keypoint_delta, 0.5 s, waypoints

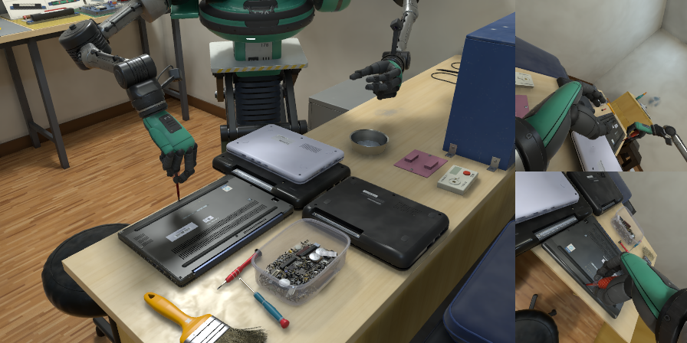R -181 496 827, -18 98 4, 84 18 -51, 9, tips 15 33 124, 24 58 125, 6 56 125, -10 43 56, -22 42 51. L 239 377 1042, -89 2 -46, -46 3 89, 42, tips 15 -18 124, 23 -75 126, 6 -75 125, -10 -40 66, -21 -39 60. Base. Camera 584, -1 51 86, 100 2 0

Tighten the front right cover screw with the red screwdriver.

R499507498508502505491499510t503520493i497489495m500496499r500500500l500500500 L500500499497501504502501496t500500500i500500500m500500500r500500500l500500500
